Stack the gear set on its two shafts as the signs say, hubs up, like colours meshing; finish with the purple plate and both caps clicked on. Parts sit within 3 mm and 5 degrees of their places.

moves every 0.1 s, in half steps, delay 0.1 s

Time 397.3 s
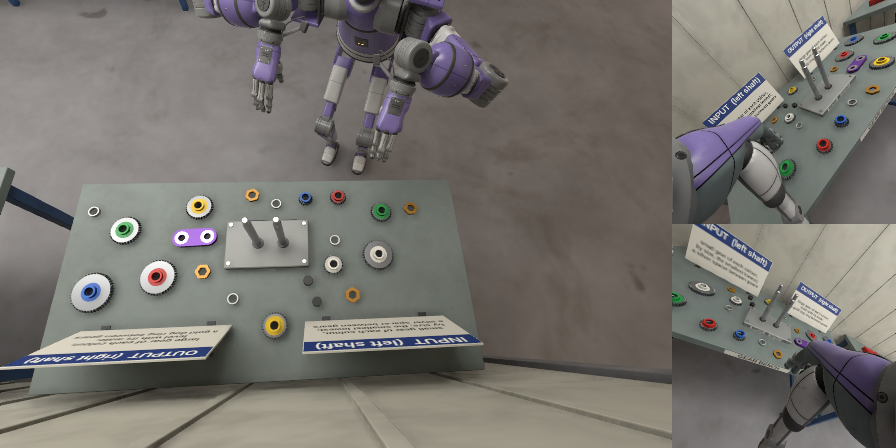C569 R466687425500600500471500404096t515488623i521606624m504606625r487607622e416666492 L543684386500600500530500596096t515512623i521394624m504394625r487393622e617669423

hold
Rm500498500
Ri498500500m500481499r500489501
Ri496500500m500456485r500458494
Ri495500500m502446462r502437467
Rm502461457r503452448
Ri498500500m502484471r502481459
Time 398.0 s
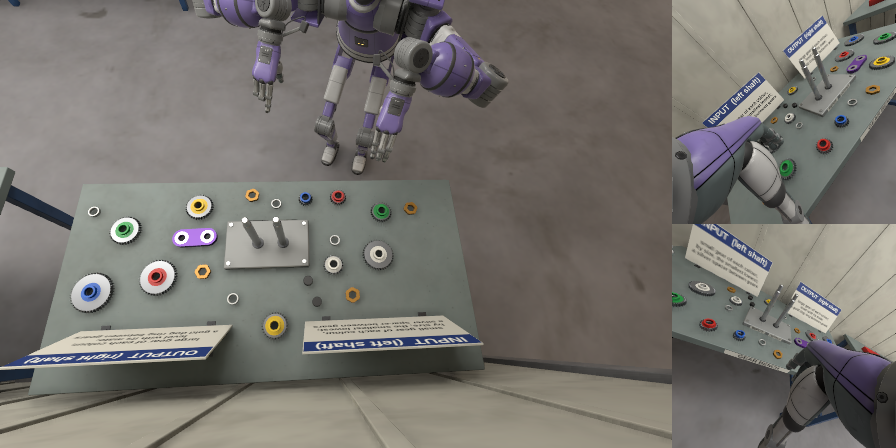C569 R466687425500600500471500404075t515488623i516605624m505551598r489548600e416666492 L543684386500600500529500596096t515512623i521394624m504394625r487393622e617669423

Rr501497481
Rm500499494r500499493
Rm500500495r500500495
B501499500
B502497502
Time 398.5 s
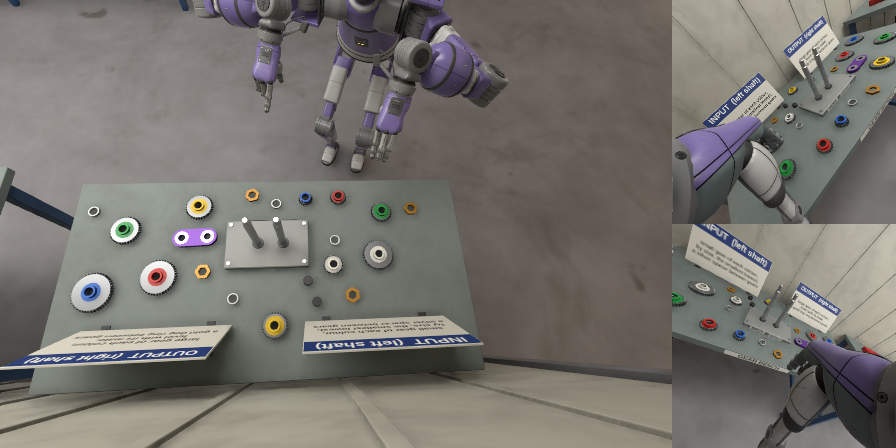C569 R466687425500600500471500404072t515488623i515606624m506543575r490540567e416666492 L543684386500600500529500596096t515512623i521394624m504394625r487393622e617669423

B504494504
B506491506
B508488507
B510485509
B512482511
